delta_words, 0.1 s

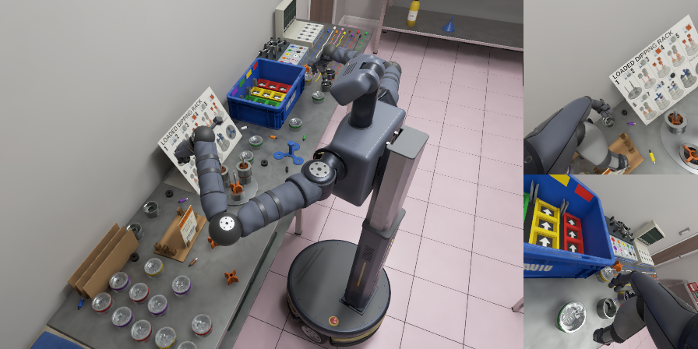R 265 1163 1761, 17 98 6, -42 2 91, 80, tips 15 0 124, 24 94 126, 7 94 125, -10 40 66, -22 39 60. L -285 994 982, 5 99 9, 86 0 -52, 80, tips 15 1 124, 23 -94 125, 6 -94 126, -10 -40 66, -21 -39 60. Base. Camera 1305, -3 74 67, 100 4 0

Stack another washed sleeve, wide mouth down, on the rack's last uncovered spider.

R right 26 down 21 away 41 tipaway 2 cw 3 tipright 2 open 1i500500500m500500500r500501500l500500500 L right 0 open 1t500500500i500500500m500499500r500500500l500500500 B500500500
